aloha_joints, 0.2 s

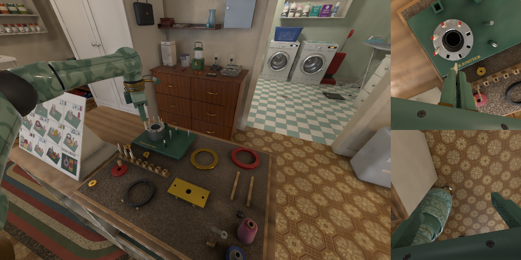R joints 145 76 -108 120 158 -132 93, 402 -363 232, -1 0 -100, 0 -100 0, 110. L joints 122 57 -109 74 136 -109 11, 574 438 148, 0 -1 -100, -64 -77 1, 4. Torso joints 223. Base. Camera 197 35 470, 73 33 -60, 41 -91 0
[2.122, 0.995, -1.894, 1.288, 2.378, -1.907, 0.189, 0.03, 2.525, 1.324, -1.893, 2.087, 2.754, -2.296, 1.618, 1.00, 0.223, 0.000, 0.000, 0.000]

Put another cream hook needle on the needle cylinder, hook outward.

[2.076, 0.938, -1.860, 1.168, 2.363, -1.914, 0.030, 0.00, 2.525, 1.324, -1.894, 2.086, 2.754, -2.296, 1.617, 1.00, 0.223, 0.000, 0.000, 0.000]
